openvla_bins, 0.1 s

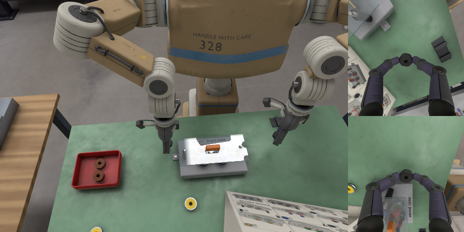R -20 92 763, 4 56 83, 3 -83 56, 25, tips 0 -21 145, 0 21 146. L 336 61 714, 5 56 83, 50 -73 47, 25, tips 0 21 146, 0 -21 147. Base. Camera 731, -5 -56 -82

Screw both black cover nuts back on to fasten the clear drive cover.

128 125 124 127 111 104 20 128 128 128 128 128 128 116 127 121 128 126 126 21 128 128 128 128 128 128 128 128 128
